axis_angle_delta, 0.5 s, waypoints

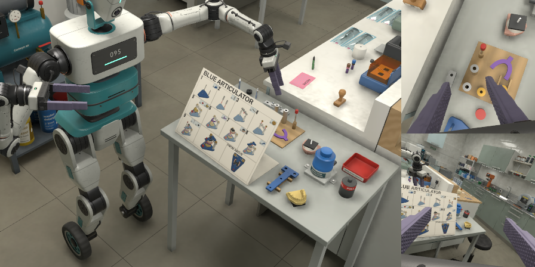R 341 -254 1247, 59 80 -7, 79 -57 23, 128. L 503 577 1012, 33 20 -92, 54 -84 1, 62. Base. Camera 1531 -913 2218, -54 54 -64, 68 73 5

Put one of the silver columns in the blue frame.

right position: 0.0 0.0 0.0
left position: -0.1 0.7 -6.2; rotation: 0.99 -0.13 0.11 0.5; gripper: 3.6
base: 0.0 0.0 0.0
